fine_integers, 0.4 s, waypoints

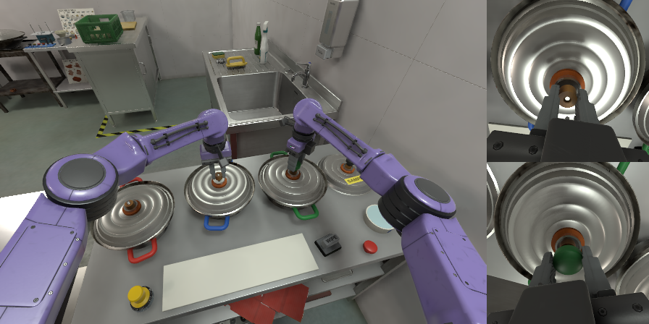R 658 -211 154, 0 0 -100, -69 72 0, 38. L 633 65 142, 0 0 -100, 16 -99 0, 24. Base. Camera 131 -3 682, 72 -3 -70, -4 -100 0
65839,-21084,15404,-11667,29133,5,3824,63250,6528,14164,31287,2526,-13,2449,0,0,0

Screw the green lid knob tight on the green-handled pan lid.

65859,-21091,14987,3813,31152,-17,2854,63233,6534,12784,31284,2531,-31,4249,-1,0,-1
